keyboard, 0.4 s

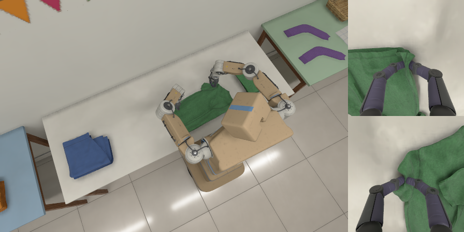R 267 1471 776, -3 100 6, 43 7 -90, 0, tips 0 -10 144, 0 6 143. L -18 1484 594, -2 100 4, -43 -5 90, 0, tips 0 10 143, 0 -7 143. Base. Camera 1512, -2 94 33, 100 2 0

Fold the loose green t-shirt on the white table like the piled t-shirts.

R> d8 r25 s17 i3 j1 L> d5 r15 s9 i3 j1 x1
